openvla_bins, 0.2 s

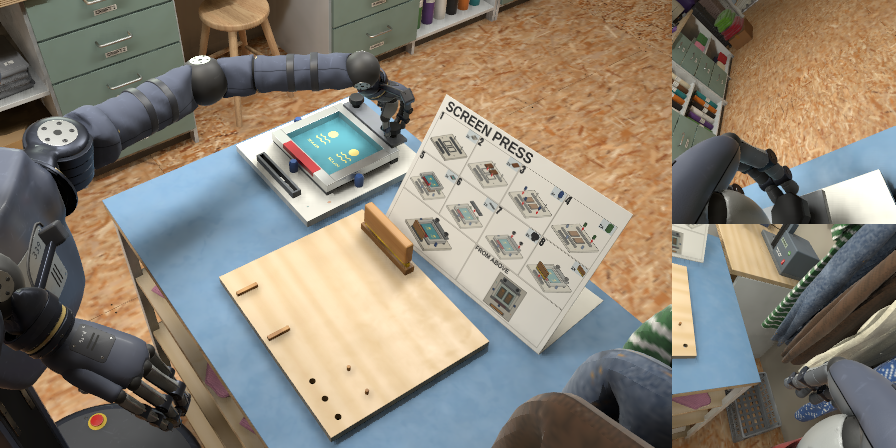R -238 198 824, 0 69 72, 99 11 -10, 96, tips 15 -12 123, 21 106 124, 4 106 125, -13 107 122, -28 104 102. L 130 -218 1568, 0 69 72, -65 55 -53, 31, tips 16 -23 125, 24 -68 126, 6 -69 126, -10 -40 66, -21 -39 60. Base. Camera 1933, 0 -69 -72

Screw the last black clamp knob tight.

128 128 128 128 128 128 255 128 128 128 128 128 128 128 128 128 128 128 128 128 128 128 127 128 128 128 173 176 37 128 121 127 128 131 127 128 131 127 128 128 126 129 128 126 128 128 128
